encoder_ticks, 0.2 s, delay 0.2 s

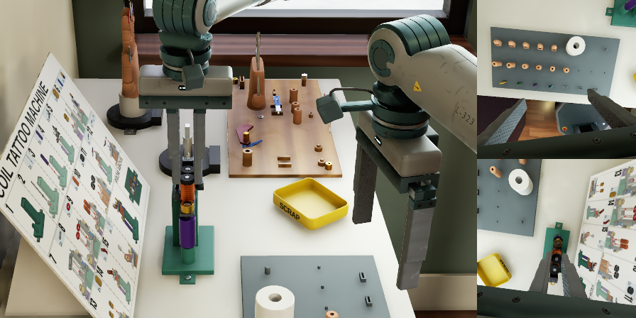R joints 77 14 -74 69 73 -97 -25, 723 -70 152, 1 0 -100, 97 -23 1, 20. L joints 73 42 -73 118 81 -101 73, 527 196 178, 0 0 -100, 0 -100 0, 128. Torso joints 755. Base. Camera 914 925 767, -23 -83 -50, -97 25 1
2920,2210,1210,2829,2875,949,1761,20,2878,2527,1222,3392,2973,899,2883,128,755,0,0,2048

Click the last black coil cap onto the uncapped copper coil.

2919,2206,1209,2819,2876,947,1756,0,2878,2526,1222,3389,2974,899,2881,128,754,0,0,2048
